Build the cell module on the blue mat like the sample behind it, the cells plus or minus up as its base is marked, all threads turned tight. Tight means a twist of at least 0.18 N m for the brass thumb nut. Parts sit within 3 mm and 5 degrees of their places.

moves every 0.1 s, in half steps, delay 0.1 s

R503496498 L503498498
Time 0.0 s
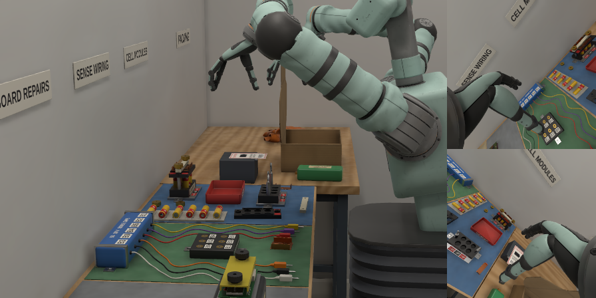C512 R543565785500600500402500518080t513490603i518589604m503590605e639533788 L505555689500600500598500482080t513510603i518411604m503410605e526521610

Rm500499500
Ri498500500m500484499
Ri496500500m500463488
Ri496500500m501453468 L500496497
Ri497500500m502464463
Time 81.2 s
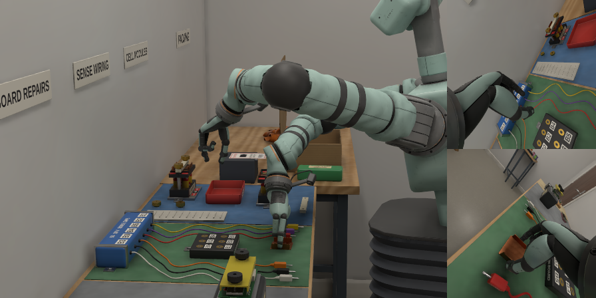C512 R530643666500600500482500402031t513509604i513569605m505536562e565585753 L491597680500600500585500447016t512481604i513441605m505464562e529543596

Rt500499500i499500500
Rt500504500i500495500m500500499
Rt501510499i501490499m500500497
Rt501515498i502486498
R503494500m500500497
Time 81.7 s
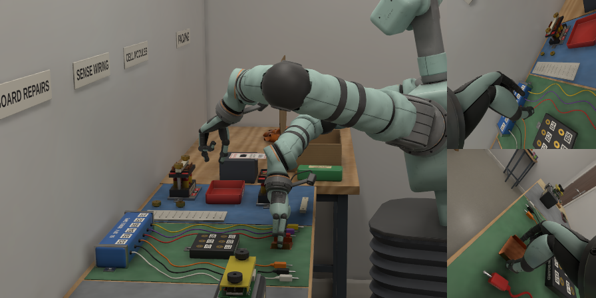C512 R530643666500600500481500402029t513510604i513566605m505537560e565585753 L491597680500600500585500447016t512481604i513441605m505464562e529543596

R501472504500502500500t500515498i501486498m500500497
R501448514500506500500
R502434543501520502500m500500497e503442548
R502428573501534502500i501485498e514428572
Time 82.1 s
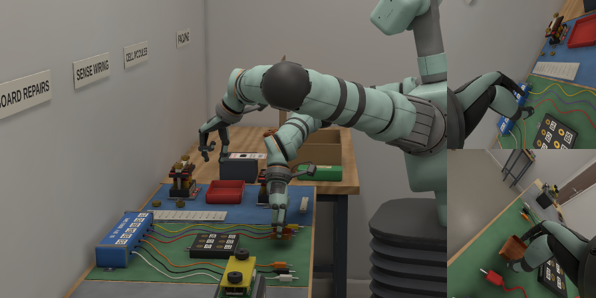C512 R530636668500600500477500403028t513511604i513566605m505537558e565581755 L491597680500600500585500447016t512481604i513441605m505464562e529543596

R502424590500542500500e526426583
R503422598499546498500m500500498
R501426602499546498500
R499432606502548499500
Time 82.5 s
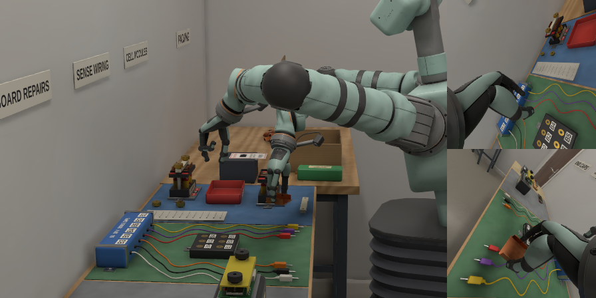C512 R530618691500600500444499417028t512511604i513566605m506537555e573561776 L492597680500600500585500447016t512481604i513441605m505464562e529543595

R499446613502550499500t501515498m500501498
R501462619500548500500
R500480624500548500500
R500494627502548499500
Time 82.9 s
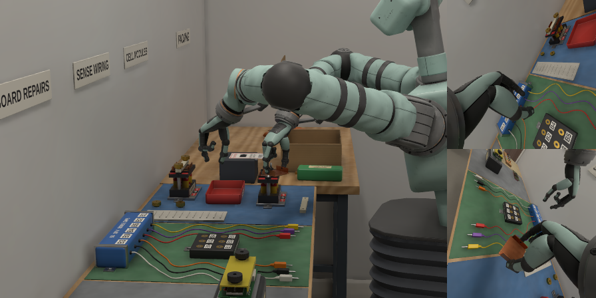C512 R530610713499600499420499440029t512511604i513566605m506538553e584553788 L492597680500600500585500447016t512481604i513441605m505464562e529543595

R501502626502548499500
R500508624502548499500
R499514626502548499500
R500518624502546499500
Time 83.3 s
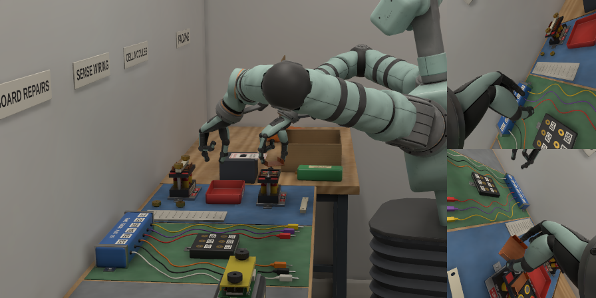C512 R529612744500600499403500477029t512511604i513566605m506538553e603552802 L492597680500600500585500447016t512481604i513441605m505464562e529543595

R500520614503544500500
R501522599503540500500
R502530566502534499500e513508508
R501532534500526500500
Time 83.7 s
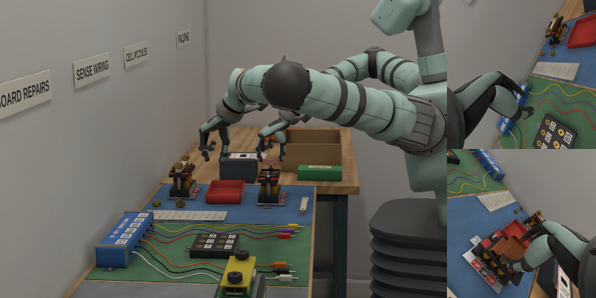C512 R529616764500600500400500504029t512511604i513566605m506538553e611554806 L492597681500600500585500447016t512481604i513441605m505464562e529543595

R500520513501514502500
hold
R503498498
hold
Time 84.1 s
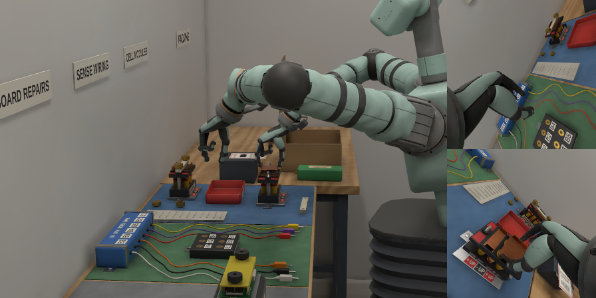C512 R529621767500600500401500513029t512511604i513566605m506538553e611555806 L492597680500600500585500447016t512481604i513441605m505464562e529543595

hold
hold
R500498497
hold
hold
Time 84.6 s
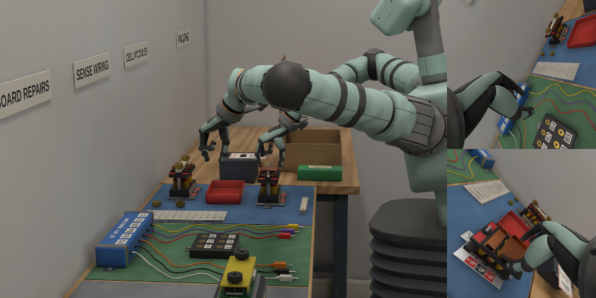C512 R529621767500600500401500513029t512511604i513566605m506538553e611555806 L492597680500600500585500447016t512481604i513441605m505464562e529543595

R503496498
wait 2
R502498499
R502502499
R501504502498500501500
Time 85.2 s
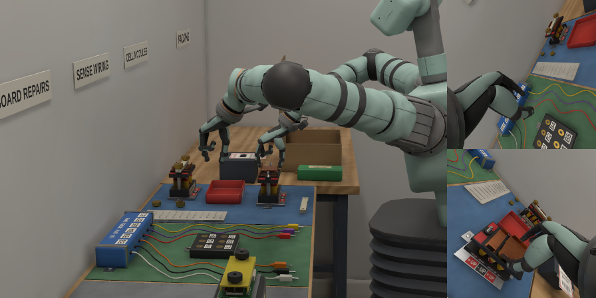C512 R529621767500600500401500513029t512511604i513566605m506538553e611556806 L492597680500600500585500447016t512481604i513441605m505464562e529543595

R501502502
R502502499
R503504498
R502504499
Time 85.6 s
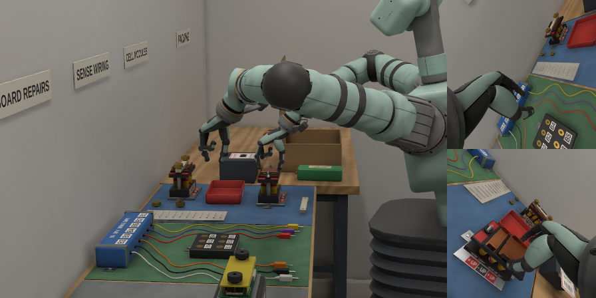C512 R529622767499600499401499513029t512511604i513566605m506538553e611557806 L492597680500600500585500447016t512481604i513441605m505464562e529543595

R502504499
R502504499
hold
hold
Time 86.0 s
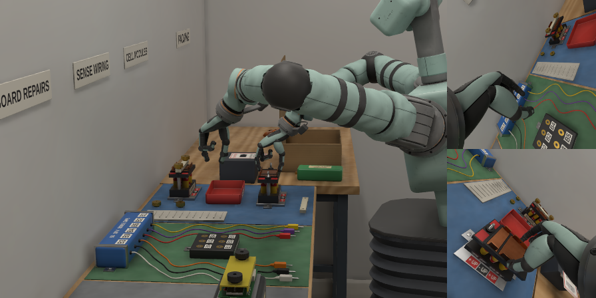C512 R529624767499600499401499513029t512511604i513566605m506538553e610557806 L492597680500600500585500447016t512481604i513441605m505464562e529543595

R503498500498500501500t501511499i501489498
R504500499t500504500i500496500
Rt500499500i500501500
Rt500498500i500501500
Rt500498500i500501500
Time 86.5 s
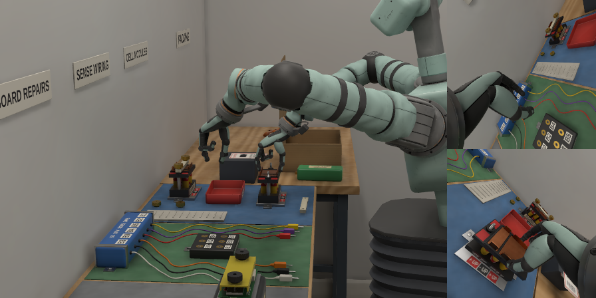C512 R529624767499600499401499513030t512510604i512568605m506538553e611558807 L492597680500600500585500447016t512481604i513441605m505464562e529543595

R500494500t500498500i500502500
R500472500t500495500i500506500m500500501
R508450497t500501500i500497500m500499510
R533448478499502498500t500501500i500494500
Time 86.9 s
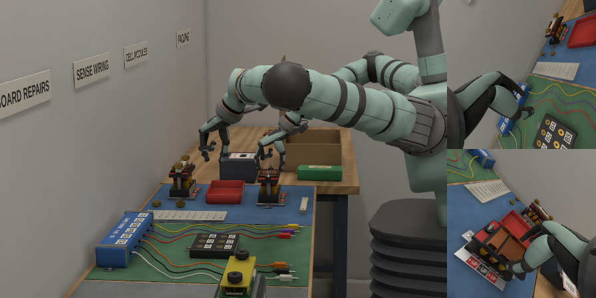C512 R529622767499600499401499513034t512507604i512570605m506538553e611556806 L492597680500600500585500447016t512481604i513441605m505464562e529543595

R561458457i500495500
R581488442502502499500t501509500i501496500m500500501
R589522436t500503500i500498500m499500500
R577552443502502499500t500505500i500495500
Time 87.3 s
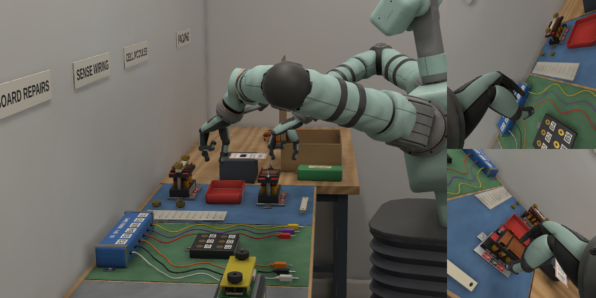C512 R540614759499600499401499514029t513509604i513566605m506536562e616552807 L492596680500600500585500447016t512481604i513441605m505464562e529543595

R557572455t500504500m500500501e470538497
R532570466499502498500
R514554475t500504500
R504528485t500502500i500497500
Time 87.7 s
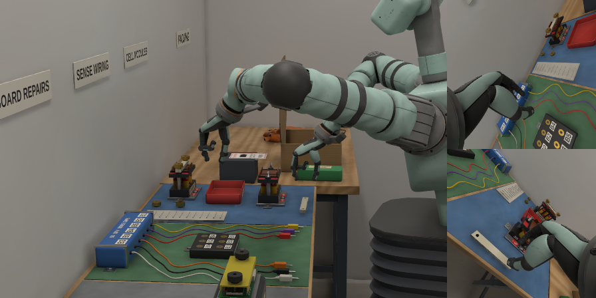C512 R553630748500600499401500516021t513515604i513561605m505536563e609561806 L492597680500600500585500447016t512481604i513441605m505464562e529543596

R502506493t500507499i501491498m500500498
R503498498t500501500i500499500m500501500
Rt500501500i500502500
R502500499m500500501
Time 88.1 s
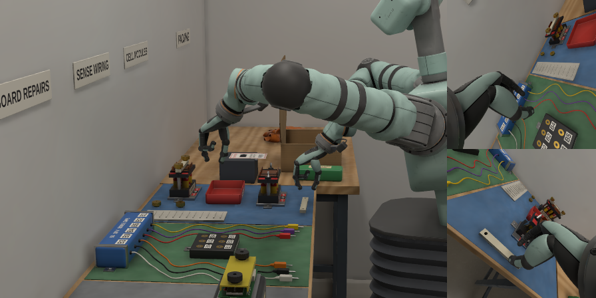C512 R553632747500600499401500516014t513520604i513556605m505536562e608562806 L492597680500600500585500447016t512481604i513441605m505464562e529543596

R498512494502500499500
R493524488 L502498499
R492534486
R496540488t500503500i500498500
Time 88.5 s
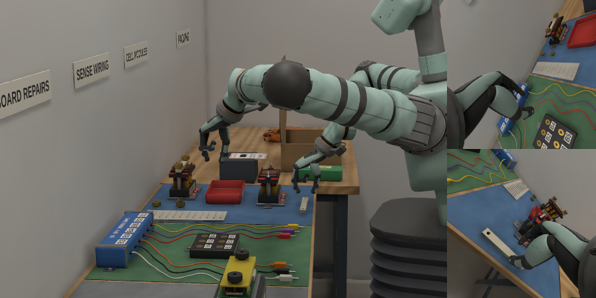C512 R552635745501600500401501516017t513519604i513560605m505537563e606565805 L492597680500600500585500447016t512481604i513441605m505464562e529543595

R500534493t500502500
R502522496t500508499i500493499m500500498
R502510499t500502500i500497500m499500500
Rt500506499i500494499m500500499
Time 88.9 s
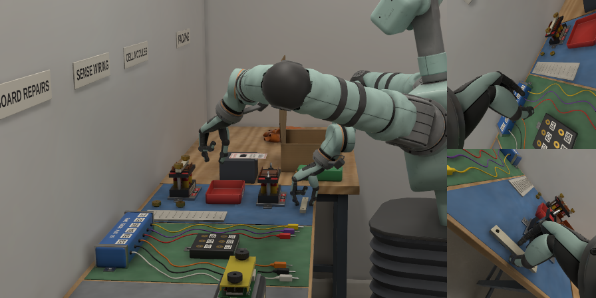C512 R551643744500600500401501516013t513522604i513557605m505536562e603571804 L492597680500600500585500447016t512481604i513441605m505464562e529543595

R503498500t500499501i500501501m500500501
Rt500504499i500496499m501500500
Rt500509497i501491497m500500498
Rt501517494i502484494m500500497
Rt502516495i503485495
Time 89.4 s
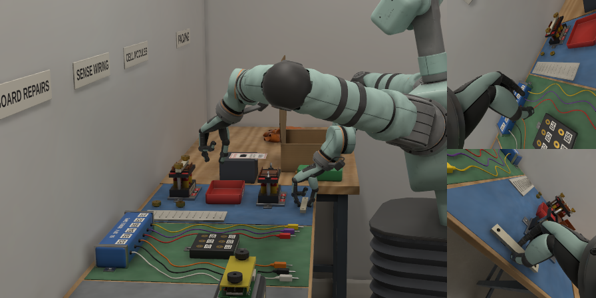C512 R551644744500600500401500516004t513527603i513552604m506536561e603572804 L492597680500600500585500447016t512481604i513441605m505464562e529543595

R502494499m500500497e492492496
R502476499
R498454501i502485494m500500497
R490434510i501485494
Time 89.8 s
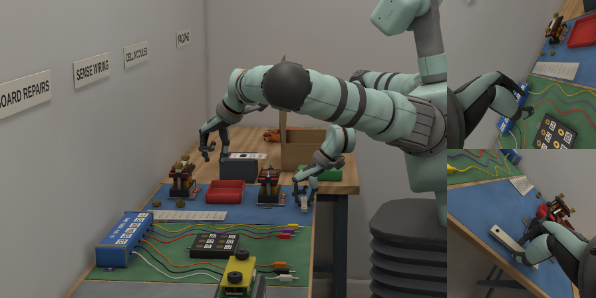C512 R551642744500600500401500516003t513528603i515551605m506536558e602570804 L492597680500600500585500447016t512481604i513441605m505464562e529544595

R480420517
R471410524m500500498
R464408532502498499500
R451424544
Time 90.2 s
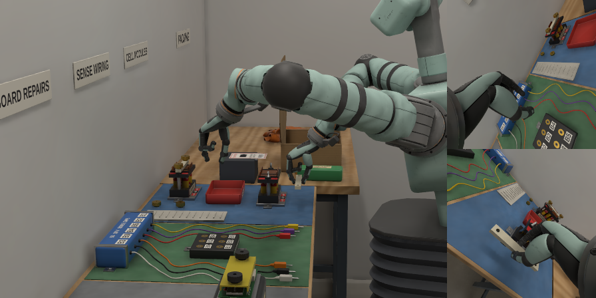C512 R547626748500600500401500516003t513528604i514551604m506536556e607558805 L492597680500600500585500447016t512481604i513441605m505464562e529543595

R439446555500498500500m500501498
R437474557e502492499
R445498551501498502500e494502499
R465518533
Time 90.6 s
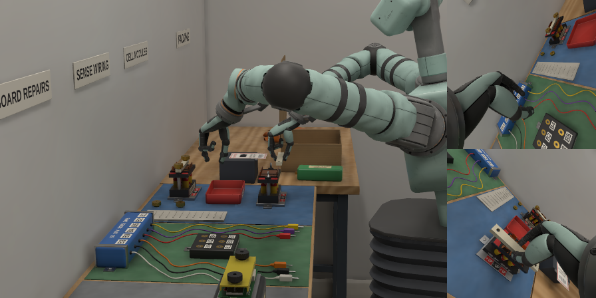C512 R534614759501600500401501514003t513528604i513551604m506537553e610551805 L492597680500600500585500447016t512481604i513441605m505464562e529543595

R483528518501498502500
R495518506
R500504500
hold
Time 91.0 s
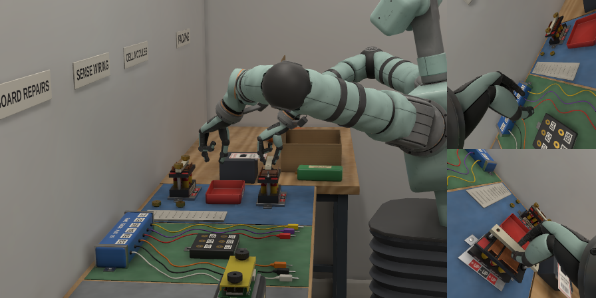C512 R528618764501600500401501513004t513528604i513551604m506537553e609554805 L492597680500600500585500447016t512481604i513441605m505464562e529543595

hold
hold
R504502499500504503500
R506506498499506506500
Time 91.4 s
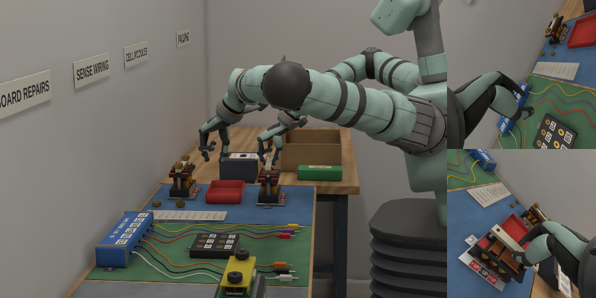C512 R528619764500600500401500513004t513528604i513551604m506537553e609554805 L492597680500600500585500447016t512481604i513441605m505464562e529543595

R503506498
R503508498
R503508498
R502508499
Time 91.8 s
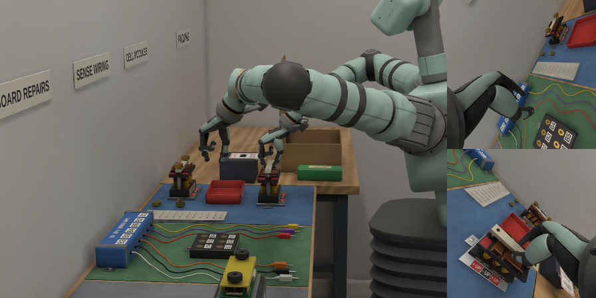C512 R529621764498600500401498515004t513528604i513551604m506537553e609556805 L492597680500600500585500447016t512481604i513441605m505464562e529543595

R503506500
R503506500
R502508499
R502508499
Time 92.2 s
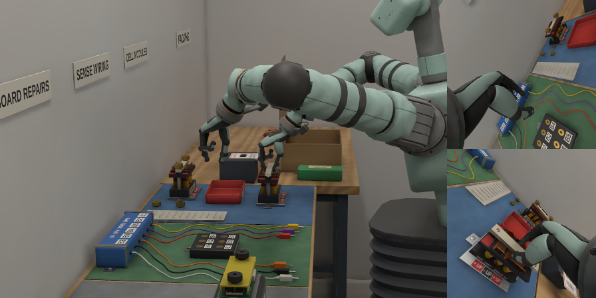C512 R529624764498600500401498515004t513528604i513551604m506537553e608558806 L492597680500600500585500447016t512481604i513441605m505464562e529543595

hold
R502496499
hold
hold
hold
